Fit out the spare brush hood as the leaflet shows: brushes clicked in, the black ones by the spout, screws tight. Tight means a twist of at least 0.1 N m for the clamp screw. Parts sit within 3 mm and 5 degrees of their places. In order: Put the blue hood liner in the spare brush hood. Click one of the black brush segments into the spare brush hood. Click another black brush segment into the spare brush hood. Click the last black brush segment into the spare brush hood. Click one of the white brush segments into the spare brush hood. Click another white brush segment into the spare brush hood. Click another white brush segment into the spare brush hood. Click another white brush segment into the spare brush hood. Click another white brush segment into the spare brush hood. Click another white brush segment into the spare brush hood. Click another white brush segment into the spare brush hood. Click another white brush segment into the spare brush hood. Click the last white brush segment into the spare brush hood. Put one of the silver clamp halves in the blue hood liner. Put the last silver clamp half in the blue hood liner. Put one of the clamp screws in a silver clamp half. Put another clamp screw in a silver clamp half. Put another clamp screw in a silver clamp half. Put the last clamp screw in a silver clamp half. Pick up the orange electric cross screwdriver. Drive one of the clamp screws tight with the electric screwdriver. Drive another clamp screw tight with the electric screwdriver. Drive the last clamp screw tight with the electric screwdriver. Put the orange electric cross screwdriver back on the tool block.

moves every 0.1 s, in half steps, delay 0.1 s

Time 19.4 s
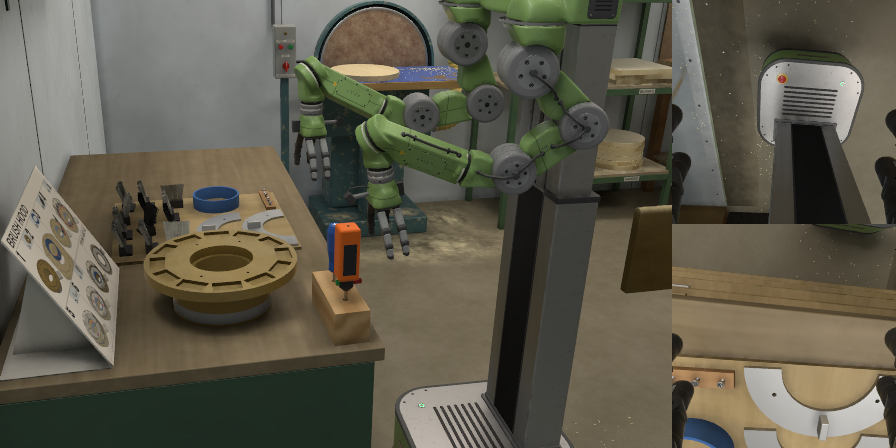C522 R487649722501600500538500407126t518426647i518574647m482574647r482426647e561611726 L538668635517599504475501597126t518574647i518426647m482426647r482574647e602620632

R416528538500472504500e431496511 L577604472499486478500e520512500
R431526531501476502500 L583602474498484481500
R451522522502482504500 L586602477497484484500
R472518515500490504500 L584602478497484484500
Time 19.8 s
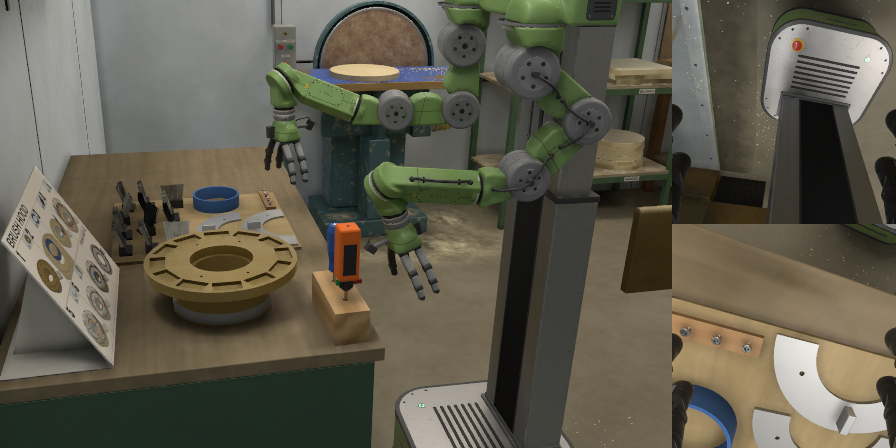C522 R470655729502600500555499417126t518426647i518574647m482574647r482426647e546610728 L554690629532595506465506593126t518574647i518426647m482426647r482574647e610624632

R487510506 L583600476496486482500
L583600476494486483500
L583602480495486485500
L579602486494486487500
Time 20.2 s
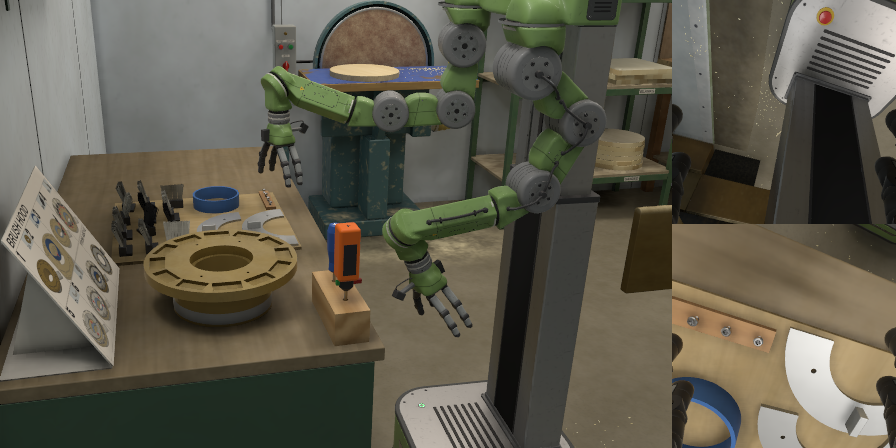C522 R467657730500600500557500418126t518426647i518574647m482574647r482426647e542611729 L572712625544590508456513589126t518574647i518426647m482426647r482574647e616631634

L578604494495488489500
L576606499496492491500
L575604506496494495500
L571602512495494498500
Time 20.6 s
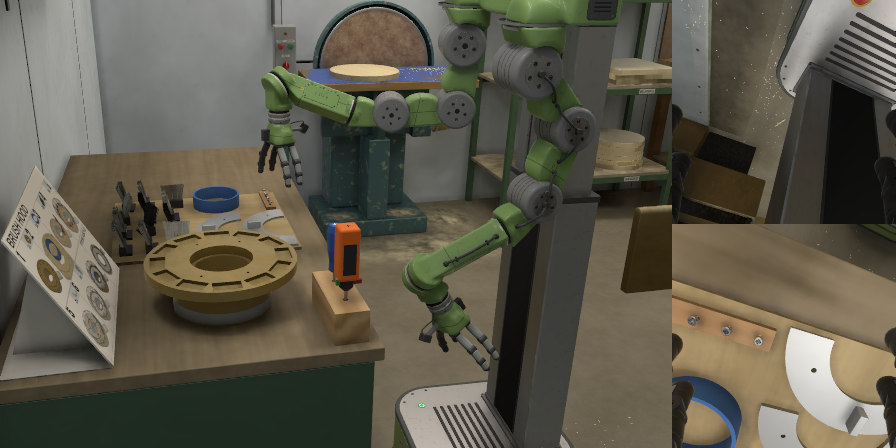C522 R467657730500600500557500418126t518426647i518574647m482574647r482426647e543611729 L589735624551585510451520585126t518574647i518426647m482426647r482574647e618638635

R503498501500498500500 L563592513
L553576511498496501500
L539554509
L525534506498498501500
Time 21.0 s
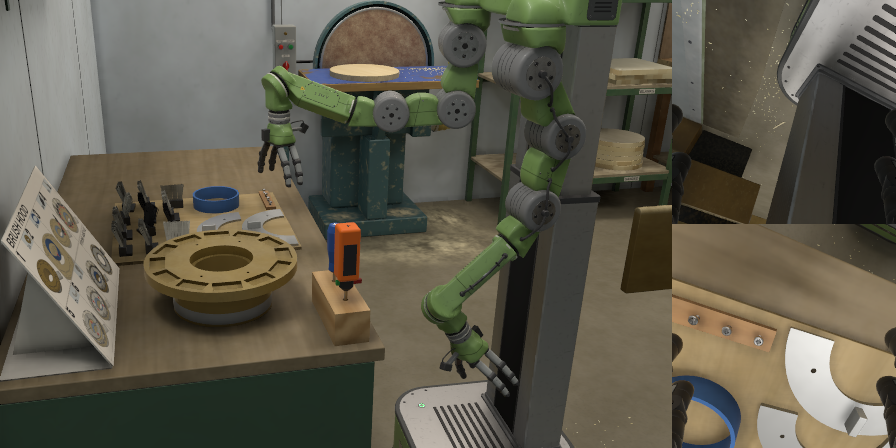C522 R467657730500600500558500419126t518426647i518574647m482574647r482426647e543611729 L601753626553584510448523582126t518574647i518426647m482426647r482574647e618643636

L512518503
hold
hold
hold
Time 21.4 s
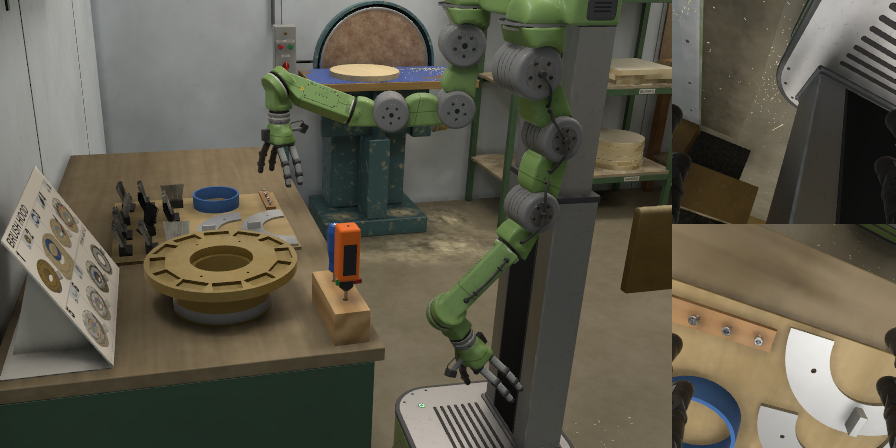C522 R467657730500600500558500419126t518426647i518574647m482574647r482426647e543611729 L604757627553585510448523582126t518574647i518426647m482426647r482574647e617644635

hold
hold
hold
R504498498
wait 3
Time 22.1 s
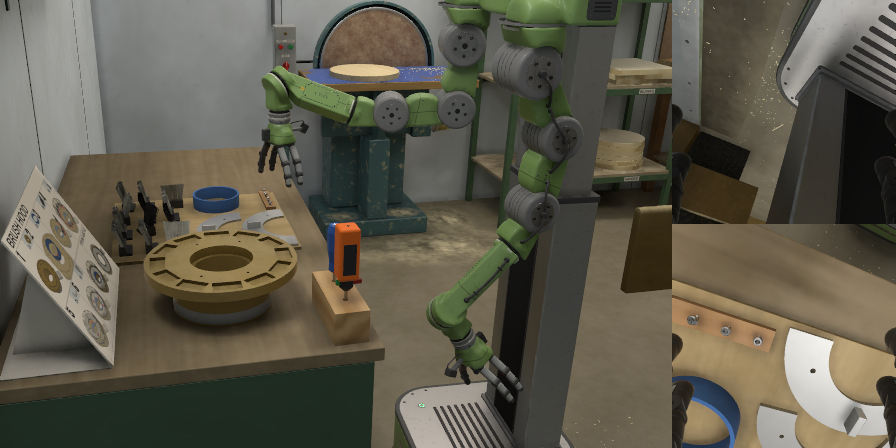C522 R467657730500600500558500419126t518426647i518574647m482574647r482426647e543611729 L604757627552585510448523582126t518574647i518426647m482426647r482574647e618644636

B502496502
B506487508
B511475516
B516464523
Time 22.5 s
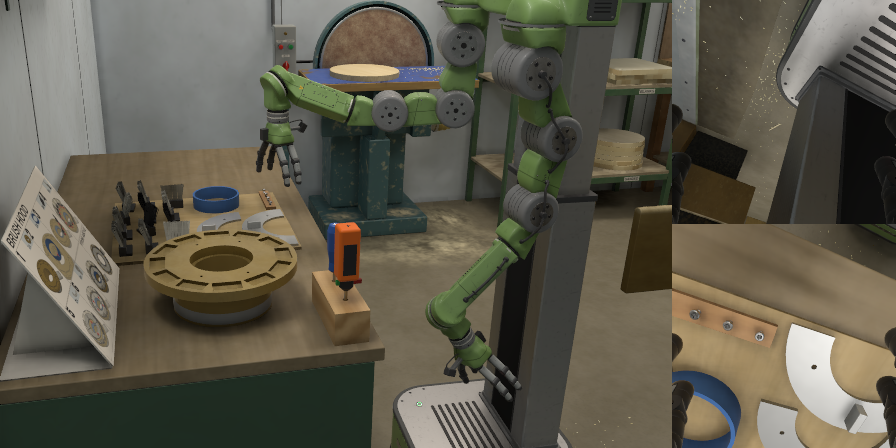C522 R465656730500600500559501419126t518426647i518574647m482574647r482426647e541611731 L603757629552585511446522581126t518574647i518426647m482426647r482574647e617644638

B521454529
R495504509 B525447534
B527443537
B528443537
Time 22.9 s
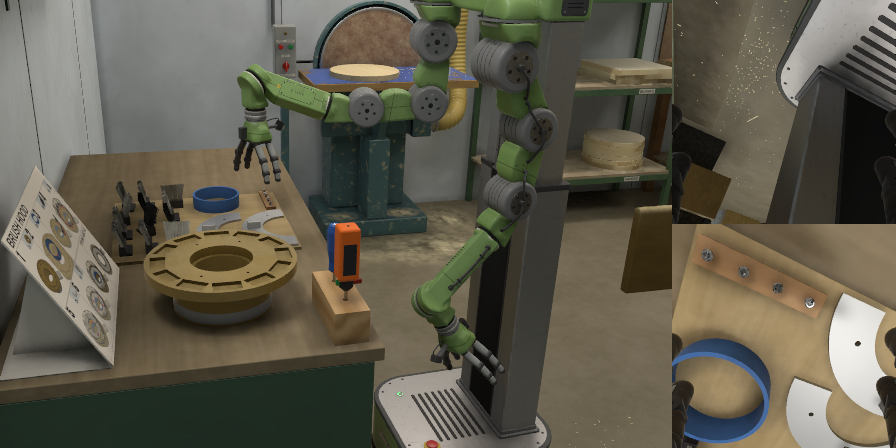C522 R448657735500600500566500425126t518426647i518574647m482574647r482426647e525611741 L594757647551585515439523576126t518574647i518426647m482426647r482574647e609644654

B526445535
B523450532
B520458527
B515468520
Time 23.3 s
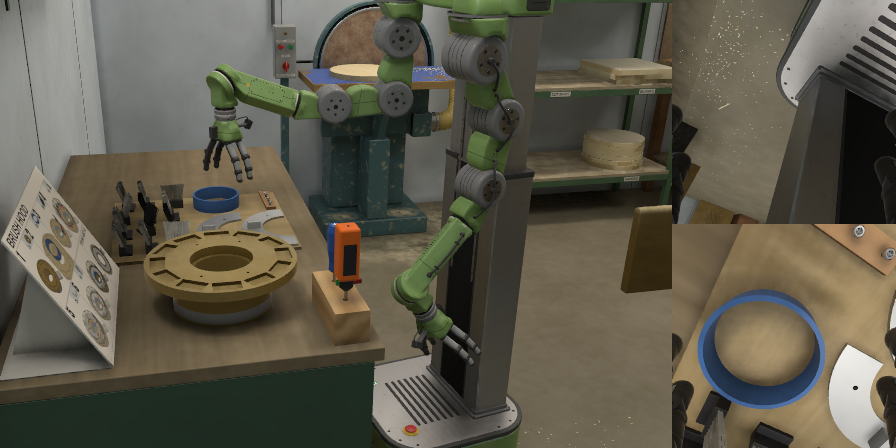C522 R428657738500600500573500432126t518426647i518574647m482574647r482426647e504611752 L583757665549585520432523569126t518574647i518426647m482426647r482574647e596644674

B509480513
hold
hold
hold
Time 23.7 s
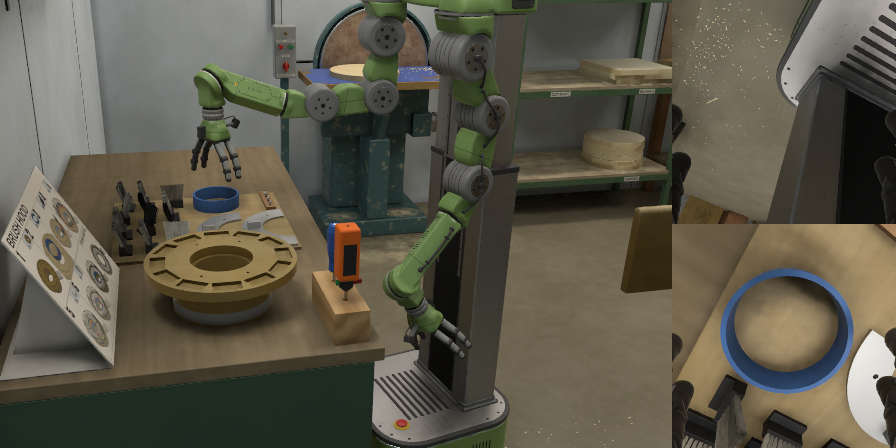C522 R422657739500600500576500435126t518426647i518574647m482574647r482426647e496611755 L579757670549585521430523567126t518574647i518426647m482426647r482574647e590644682

hold
hold
hold
hold
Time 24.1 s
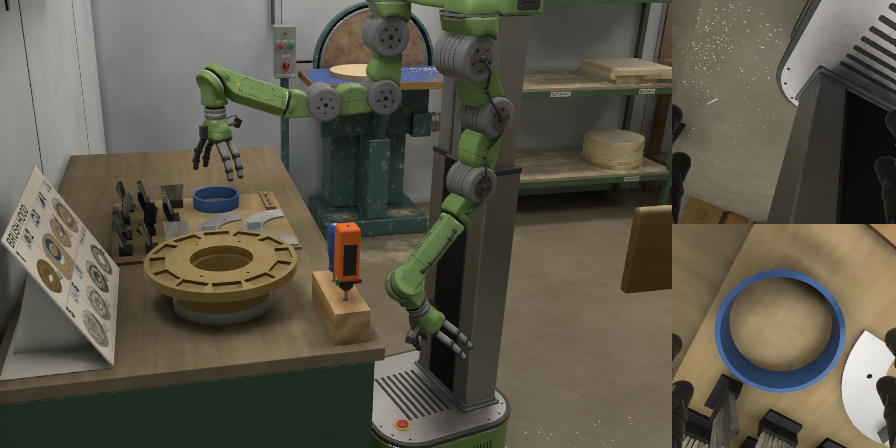C522 R423657738500600500576500435126t518426647i518574647m482574647r482426647e496611755 L579757670548585522430523567126t518574647i518426647m482426647r482574647e591644682

R503498501
hold
hold
hold
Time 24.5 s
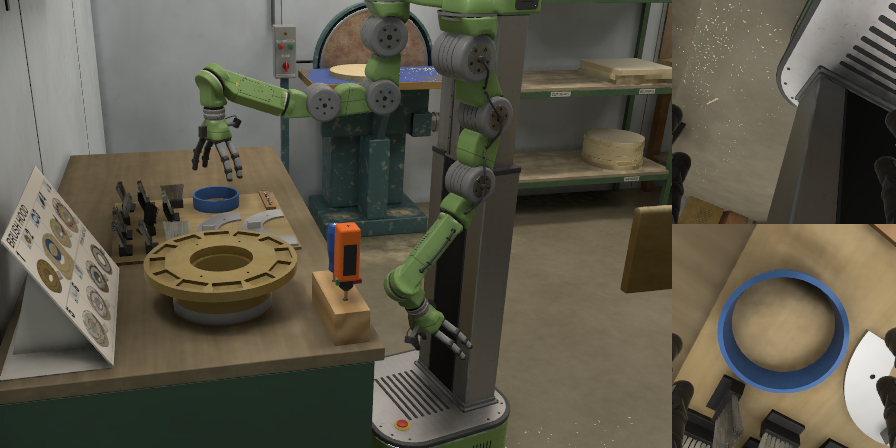C522 R422657738500600500576500434126t518426647i518574647m482574647r482426647e496611755 L579757670549585522430523567126t518574647i518426647m482426647r482574647e591644682

hold
R499500498
hold
R503498497
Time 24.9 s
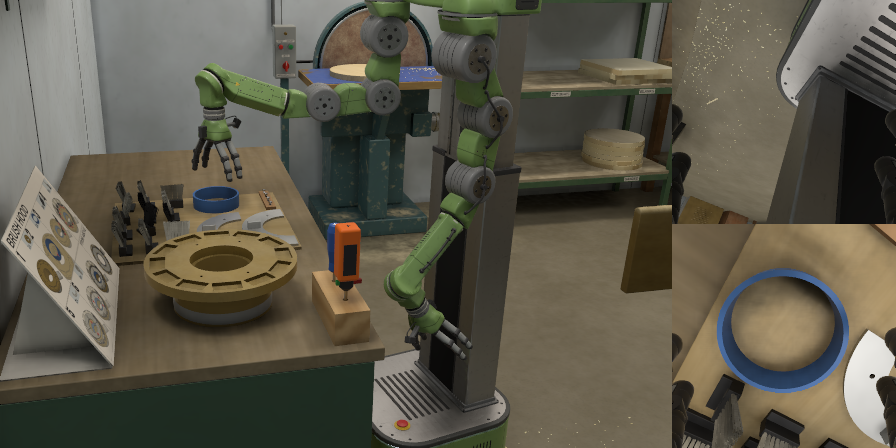C522 R422657738500600500576500434126t518426647i518574647m482574647r482426647e496611755 L579757670549585522430523567126t518574647i518426647m482426647r482574647e591644682

R503498497
R503498497
hold
hold
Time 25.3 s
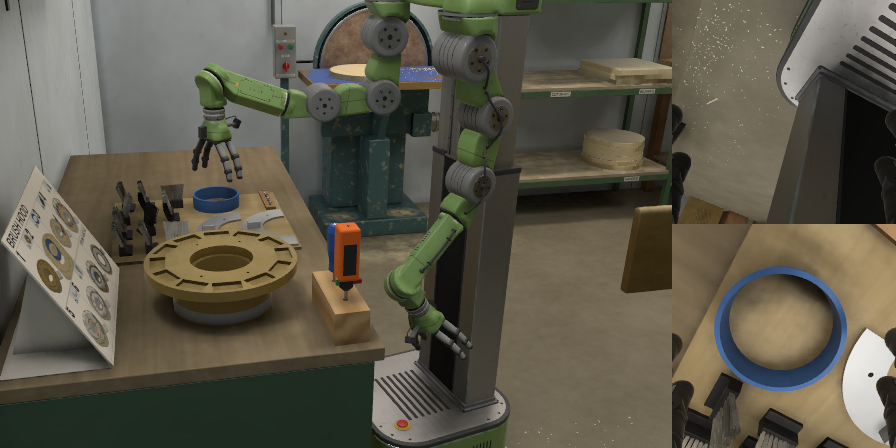C522 R422657737500600500576500434126t518426647i518574647m482574647r482426647e496611755 L579757670549585522430523567126t518574647i518426647m482426647r482574647e591644682

hold
R498514501
R497530499
R497548499
R496558500
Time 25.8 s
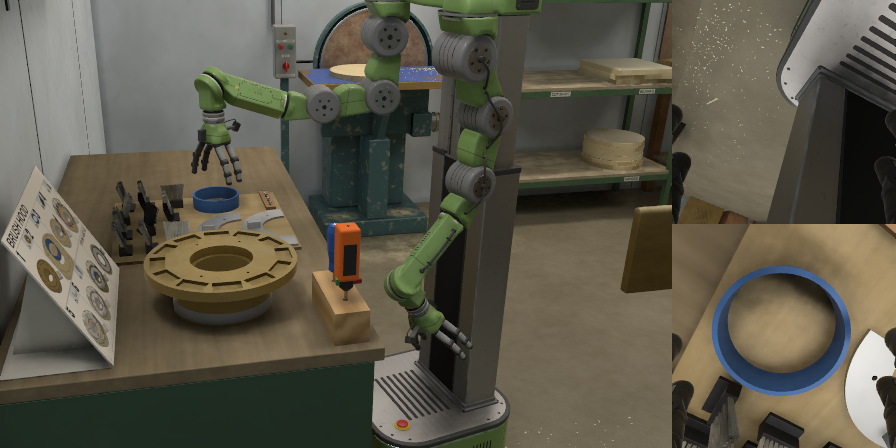C522 R422660737500600500576500435126t518426647i518574647m482574647r482426647e495613755 L579757670549585522430523567126t518574647i518426647m482426647r482574647e591644682

R498556501
R502546499
R502528499
R503514501
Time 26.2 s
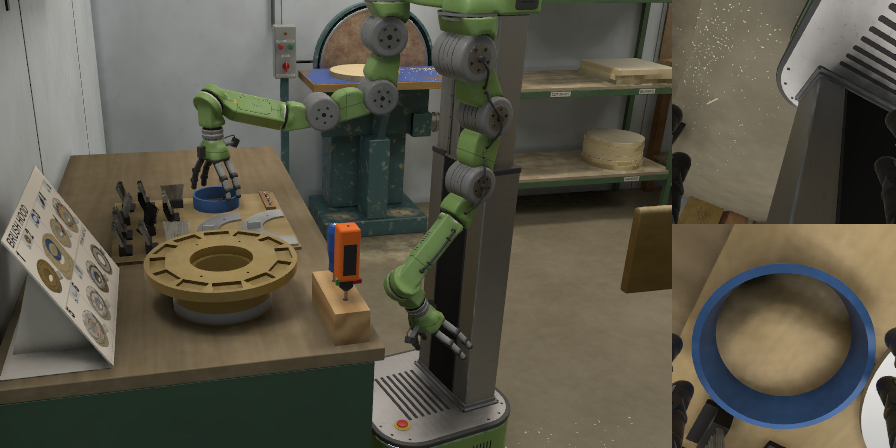C522 R421672737501600500576500435126t518426647i518574647m482574647r482426647e495618755 L579757670549585522430523567126t518574647i518426647m482426647r482574647e591644682

R503506501
hold
hold
hold
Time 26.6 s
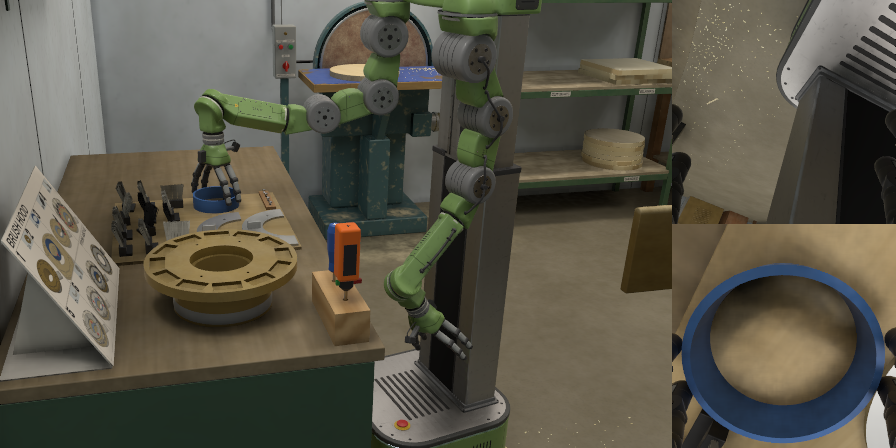C522 R421674737500600500576500435126t518426647i518574647m482574647r482426647e496619755 L579757670549585522430523567126t518574647i518426647m482426647r482574647e591644682

Rt500505500i500495500m500495500r500505500
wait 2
Rt500503501i500495502m500495502r500505502
Rt500513504i500479505m500480505r500520505
Rt500523505i500465505m500465505r500535505
R503494501t500524504i500463504m500464504r500537504
R503488501m500464504
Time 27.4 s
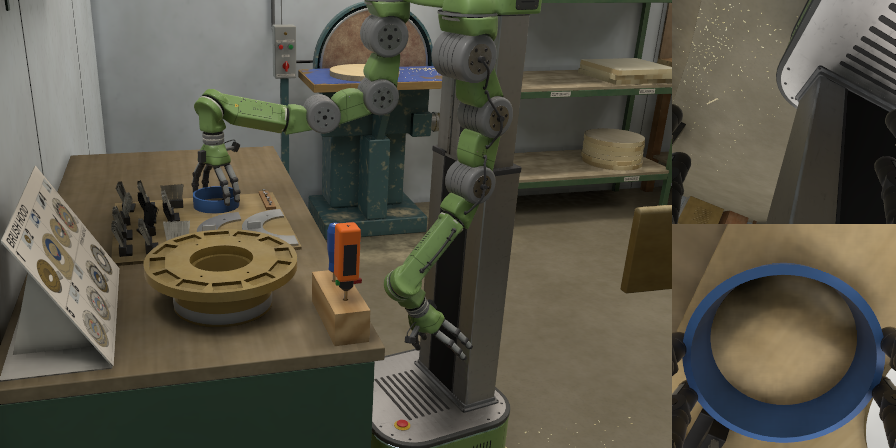C522 R421674737500600500576500435120t519432648i518568648m482567648r482432648e496619755 L579757670549585522430523567126t518574647i518426647m482426647r482574647e591644682

R502474499
R502458499
R501440497t500521504i500466504m500466504r500534504
R498426495t500520503i500467504m500468504r500532504
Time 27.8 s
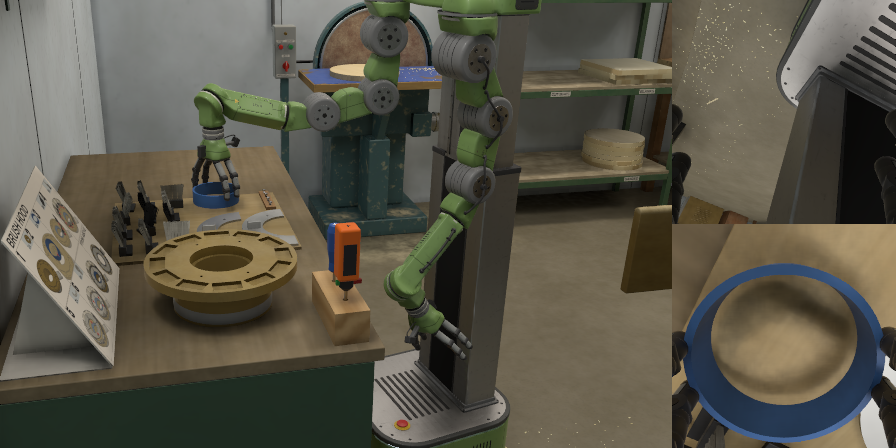C522 R421669737500600500576500434119t519432648i518567648m482567648r482433648e496617755 L579757670549585522430523567126t518574647i518426647m482426647r482574647e591644682

R493420484502502499500i500469504m500469504r500531504
R484420470t499519503m500470504r500530504
R475426450500504500500t499518503i500470504m500471504r500529504
R465434432i500471504m500472504r500528504
